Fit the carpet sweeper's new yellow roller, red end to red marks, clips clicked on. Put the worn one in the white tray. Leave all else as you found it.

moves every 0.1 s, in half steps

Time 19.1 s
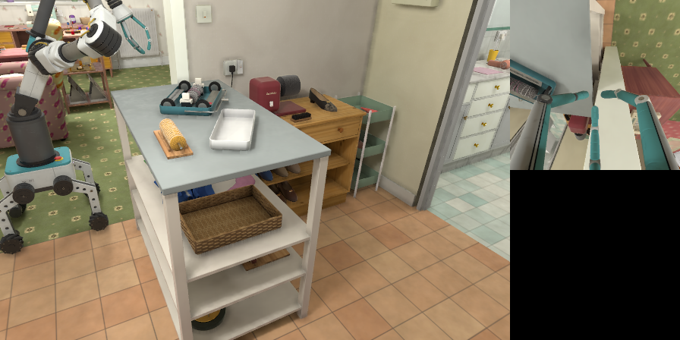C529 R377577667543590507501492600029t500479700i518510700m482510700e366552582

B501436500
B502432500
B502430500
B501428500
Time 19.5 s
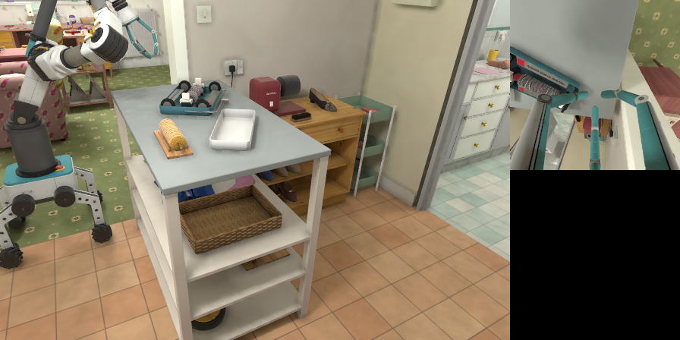C529 R392577641543590507501492600029t500479700i518510700m482510700e381552556

B501428500
B501428500
B502429500
B502431500
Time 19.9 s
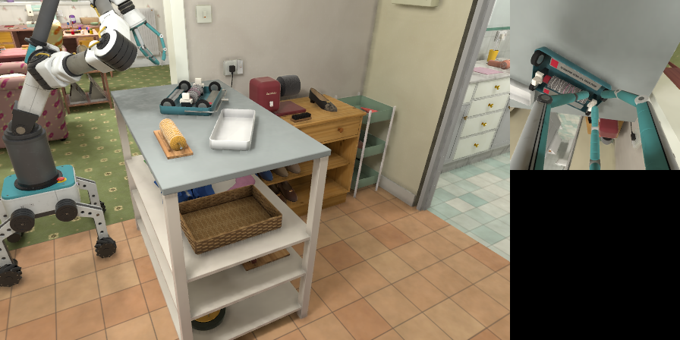C529 R407577614543590507501492600029t500479700i518510700m482510700e396552529

B501433500
B501436500
B501440500
B501445500
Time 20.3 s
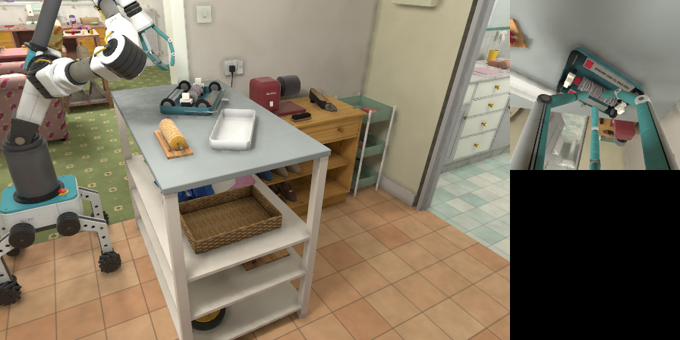C529 R420577589543590507501491600029t500479700i518510700m482510700e410551505

B501450500
B501456500
B501462500
B500469500
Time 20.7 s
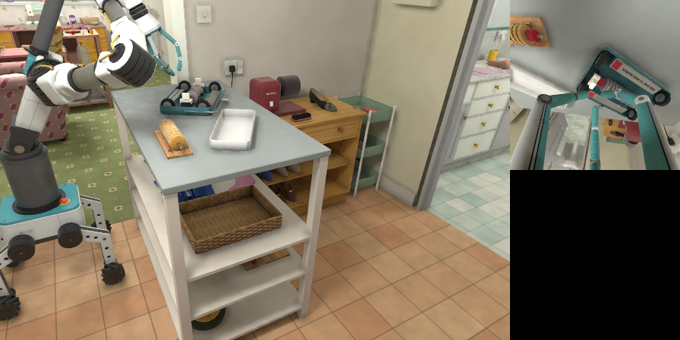C529 R430577572543590507501491600029t500479700i518510700m482510700e419551489

B500476500
B500483500
B501490500
hold
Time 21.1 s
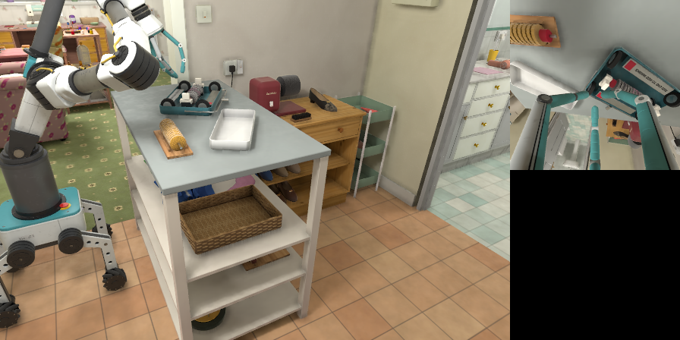C529 R433577565543590507501492600029t500479700i518510700m482510700e423551482

hold
hold
hold
hold
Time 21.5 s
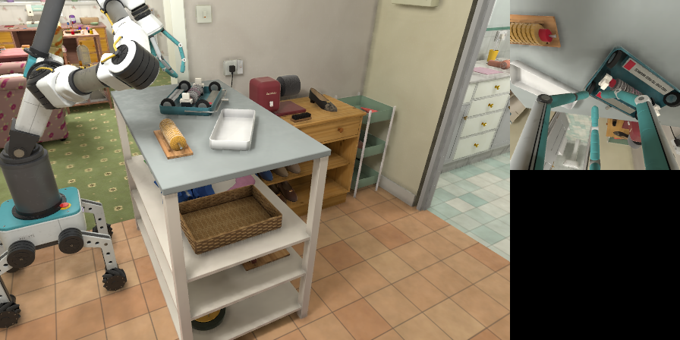C529 R433577566543590507501492600029t500479700i518510700m482510700e423551482

hold
hold
hold
R498500500e496504491
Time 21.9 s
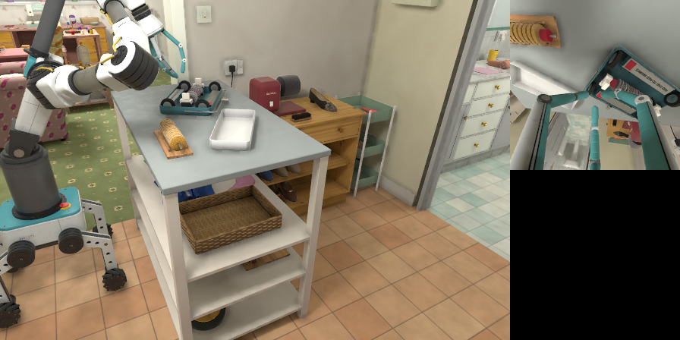C529 R433577565543590507501492600029t500479700i518510700m482510700e423551481

Re493500489
Re491496488
Re489492486
Re489492486
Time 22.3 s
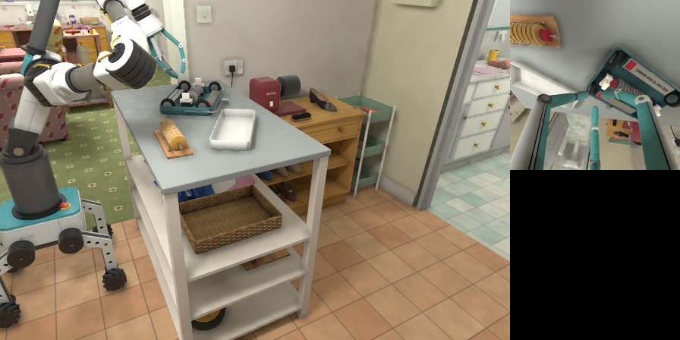C529 R434577565543590507501492600029t500479700i518510700m482510700e422550480

Re487490487
R497500503e486488483
Re483484481
Re483484479
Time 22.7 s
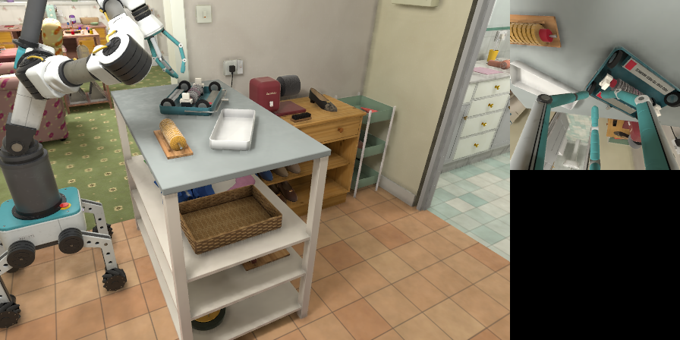C529 R433577565543590507501492600029t500479700i518510700m482510700e419546478

Re481480480
Re481480480
Re479478482
Re479476480
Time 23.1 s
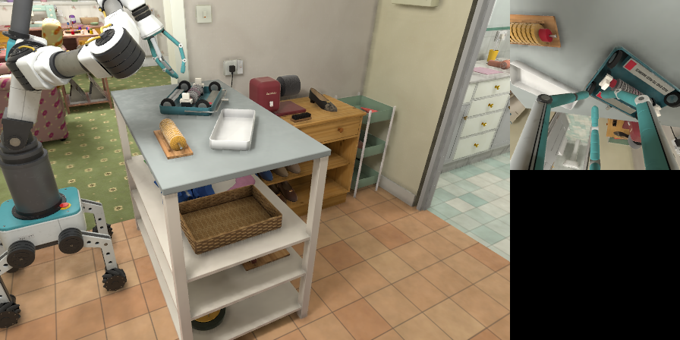C529 R434577565543590507501492600029t500479700i518510700m482510700e416542475

Re479476480
Re479478482
Re479474482
Re479476482
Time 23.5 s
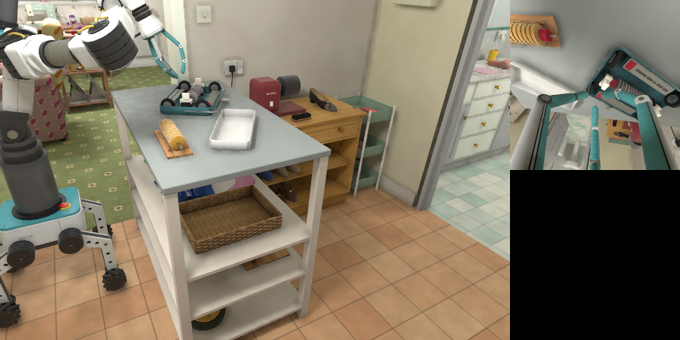C529 R434577565543590507501492600029t500479700i518510700m482510700e413537473

Re479472482
Re480474484
Re480472484
Re480470486
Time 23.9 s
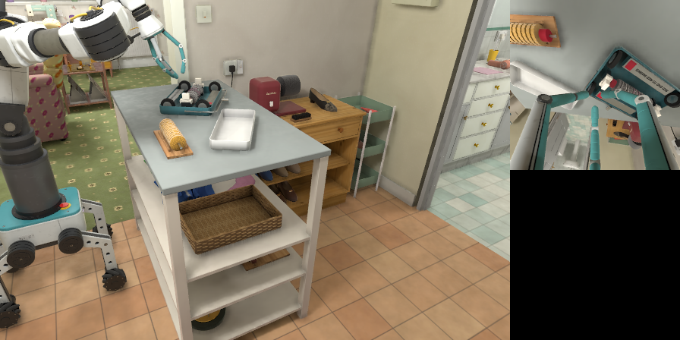C529 R434577565543590507501492600029t500479700i518510700m482510700e410531471

Re480470486
Re480470486
R496498501e481468488
Re481466488
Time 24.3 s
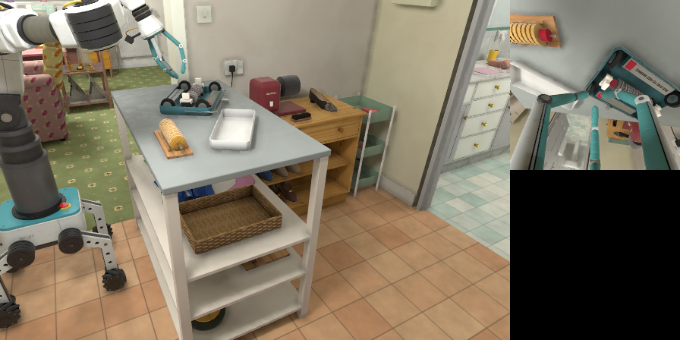C529 R434577565543590507501492600029t500479700i518510700m482510700e407525470

Re481464490
R498496500e483464490
R498496500e486468491
Re488474491
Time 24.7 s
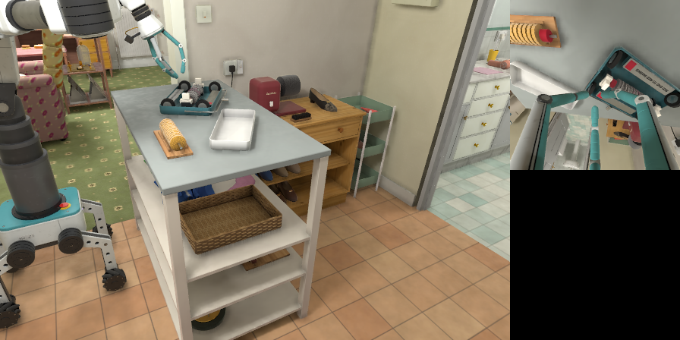C529 R433577565543590507501492600029t500479700i518510700m482510700e405519469

Re488478493
Re490480492
R496496501e490482494
Re492486494
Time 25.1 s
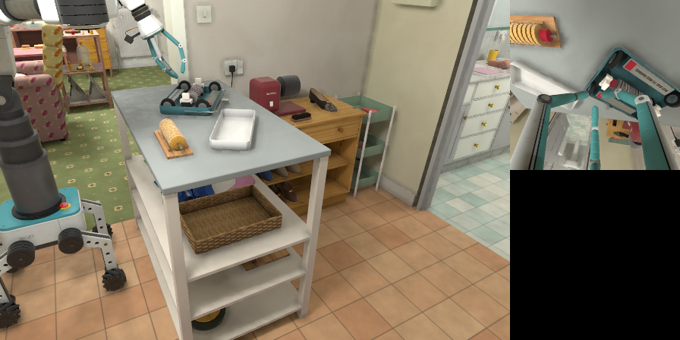C529 R433577565543590507501492600029t500479700i518510700m482510700e403515469

R499494502e493486496
Re495490495
hold
hold
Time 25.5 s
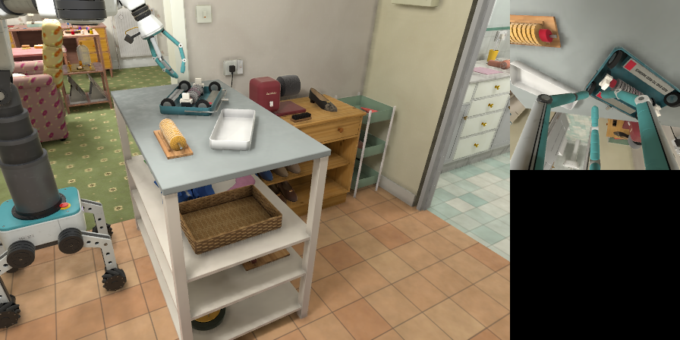C529 R433577565543590507501492600029t500479700i518510700m482510700e403513469

hold
hold
R509520521496502507500
R520546541491506514500
